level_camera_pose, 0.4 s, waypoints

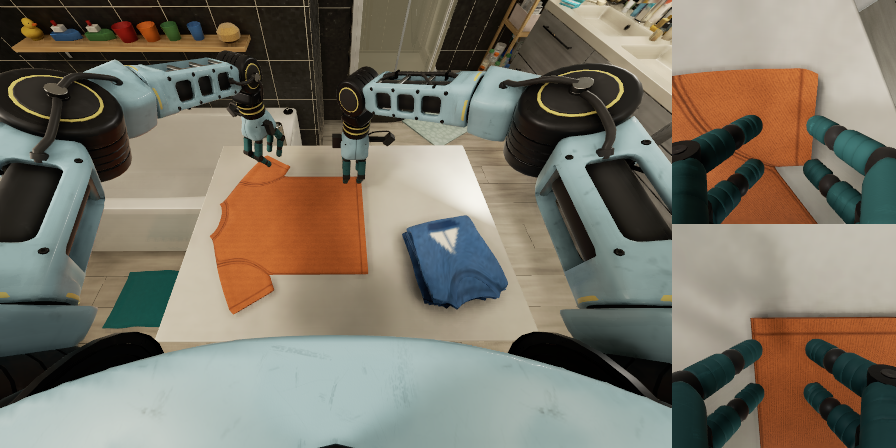R 44 467 429, 0 100 0, 1 0 -100, 29, tips 19 -23 131, 19 23 131, -19 23 131, -19 -23 131. L -196 465 496, 1 100 0, 53 0 85, 30, tips 19 23 131, 19 -23 131, -19 -23 131, -19 23 131. Base. Head 0 60. Camera 518, 0 87 50, 100 0 0
R511617357500600500501500400029t500500500i500500500m500500500r500500500 L451616374501600500553500585030t500500500i500500500m500500500r500500500 B500500500 E500500

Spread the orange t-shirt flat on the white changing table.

R511625358500600500501500400029 L451625374500600501553499585030i500499499m500499499r500501499
